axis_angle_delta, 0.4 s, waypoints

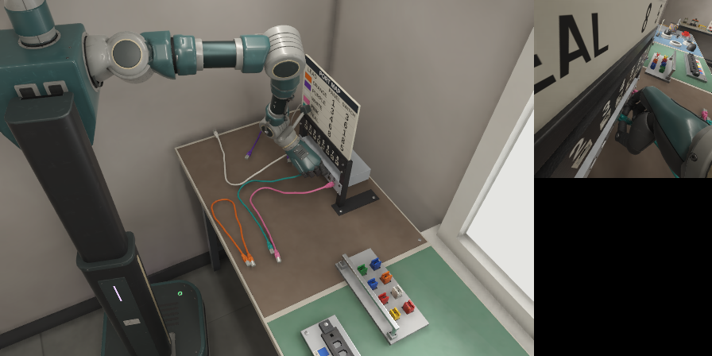R 112 -643 888, 16 -41 -90, -92 -40 2, 3, tips 17 34 106, 18 58 107, 6 46 63, -11 44 56, -22 42 51. Base. Camera -835 -306 1908, 67 -12 -73, -18 -98 0

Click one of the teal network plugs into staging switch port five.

position: -0.2 0.2 -0.1; rotation: -0.37 0.18 0.91 0.6; gripper: 0.0; thumb: 0.4 2.2 -1.3; index: 0.4 -1.8 -1.2; middle: 0.0 0.0 0.0; ring: 0.0 -0.1 0.0; little: 0.0 0.1 0.0
base: 0.0 -0.1 0.0
